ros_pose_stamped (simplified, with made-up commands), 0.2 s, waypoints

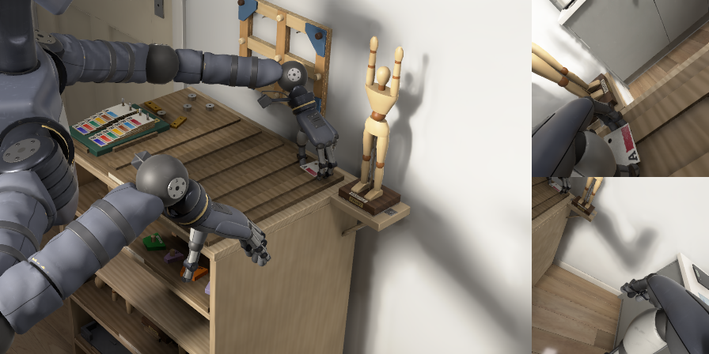R 341 -360 257, 0 0 -100, 94 34 0, 96, tips 15 -12 123, 21 106 124, 4 106 125, -13 107 122, -28 104 102. L 681 253 30, 0 0 -100, -46 89 0, 52, tips 15 -12 125, 24 -78 125, 7 -80 126, -10 -40 60, -21 -39 54. Base. Camera 126 -1453 1109, 21 82 -53, 97 -23 4
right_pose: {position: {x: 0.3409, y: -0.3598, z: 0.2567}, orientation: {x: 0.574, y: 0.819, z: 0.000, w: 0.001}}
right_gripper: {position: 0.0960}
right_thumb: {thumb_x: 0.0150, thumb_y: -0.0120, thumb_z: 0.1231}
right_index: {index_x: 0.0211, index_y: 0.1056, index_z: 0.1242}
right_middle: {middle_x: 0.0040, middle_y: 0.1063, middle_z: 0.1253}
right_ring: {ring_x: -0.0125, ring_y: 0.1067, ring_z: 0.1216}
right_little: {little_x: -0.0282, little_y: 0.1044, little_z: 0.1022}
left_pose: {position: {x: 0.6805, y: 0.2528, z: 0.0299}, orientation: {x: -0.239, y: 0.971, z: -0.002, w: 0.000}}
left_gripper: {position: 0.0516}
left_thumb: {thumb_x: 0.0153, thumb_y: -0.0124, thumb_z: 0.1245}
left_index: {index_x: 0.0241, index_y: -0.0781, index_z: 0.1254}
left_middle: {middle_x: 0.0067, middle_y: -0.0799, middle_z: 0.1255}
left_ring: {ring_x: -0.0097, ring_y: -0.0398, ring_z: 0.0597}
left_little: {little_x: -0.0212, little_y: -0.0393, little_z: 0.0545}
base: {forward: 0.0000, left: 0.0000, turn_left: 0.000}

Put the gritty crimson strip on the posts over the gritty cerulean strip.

right_pose: {position: {x: 0.3405, y: -0.3602, z: 0.2564}, orientation: {x: 0.574, y: 0.819, z: -0.002, w: 0.002}}
left_pose: {position: {x: 0.6708, y: 0.2551, z: 0.0699}, orientation: {x: -0.243, y: 0.970, z: -0.002, w: 0.000}}
left_gripper: {position: 0.0370}
left_thumb: {thumb_x: 0.0163, thumb_y: -0.0267, thumb_z: 0.1233}
left_index: {index_x: 0.0235, index_y: -0.0711, index_z: 0.1244}
left_middle: {middle_x: 0.0065, middle_y: -0.0728, middle_z: 0.1244}
left_ring: {ring_x: -0.0106, ring_y: -0.0418, ring_z: 0.0565}
left_little: {little_x: -0.0212, little_y: -0.0403, little_z: 0.0521}
base: {forward: 0.0008, left: 0.0000, turn_left: 0.000}
